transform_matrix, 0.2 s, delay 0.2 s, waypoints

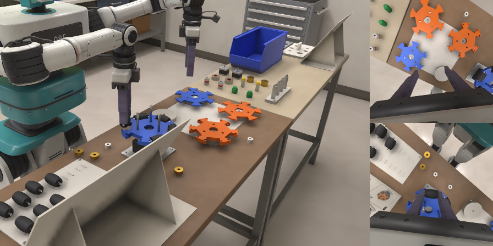R 382 16 993, 0 0 -100, -45 90 0, 43. L 409 373 1053, 0 0 -100, 54 -84 0, 87. Base. Camera 1008 -764 1520, -41 78 -48, 87 49 6
right matrix: -0.895 -0.446 -0.004 0.382 -0.446 0.895 0.000 0.016 0.004 0.002 -1.000 0.993; gripper: 0.043
left matrix: 0.839 0.545 -0.001 0.409 0.545 -0.839 -0.003 0.373 -0.002 0.002 -1.000 1.053; gripper: 0.087
base: 0.000 0.000 0.000

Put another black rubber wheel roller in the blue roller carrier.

right matrix: -0.894 -0.447 -0.004 0.383 -0.447 0.894 0.000 0.016 0.004 0.002 -1.000 0.983; gripper: 0.034
left matrix: 0.843 0.537 -0.002 0.408 0.537 -0.843 -0.001 0.373 -0.003 0.000 -1.000 1.053
